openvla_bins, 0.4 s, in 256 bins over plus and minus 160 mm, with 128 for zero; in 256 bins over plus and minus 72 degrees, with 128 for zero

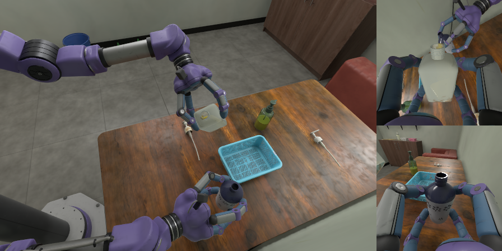R 117 213 582, 81 -18 56, 16 98 9, 80, tips 0 -51 178, 52 4 178, 2 49 178, -49 -3 178. L 71 -24 621, 44 90 3, -78 40 -48, 98, tips 0 59 179, 59 -4 178, 4 -58 178, -59 4 178. Camera 1471, 3 -59 -80

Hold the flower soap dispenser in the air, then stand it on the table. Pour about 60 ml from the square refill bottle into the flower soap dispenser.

154 157 129 128 137 139 85 128 128 128 128 128 128 128 128 128 128 128 128 95 136 153 102 108 124 108 128 128 128 128 128 128 128 128 128 128 128 128
